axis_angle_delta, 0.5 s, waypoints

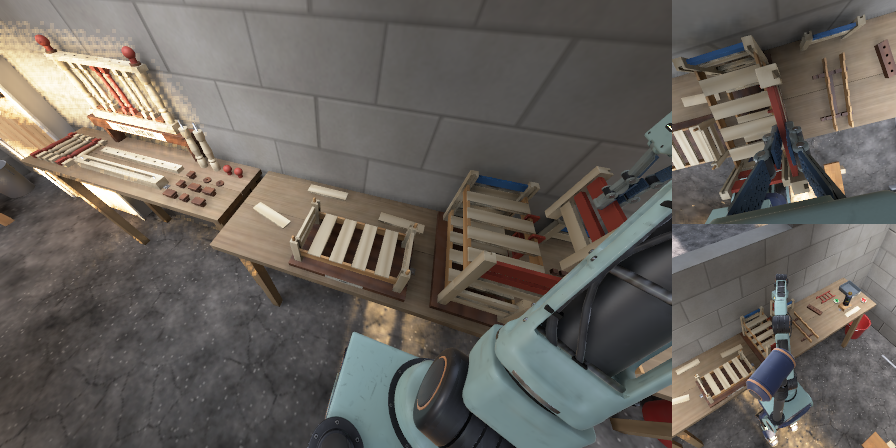R 493 -263 372, 0 0 -100, 3 -100 0, 9. Base. Camera -10 161 714, 57 21 -80, 35 -94 0

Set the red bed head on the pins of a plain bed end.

position: 0.3 1.8 2.8; rotation: -0.46 0.10 -0.88 0.1; gripper: 0.1
base: 0.0 0.0 0.0
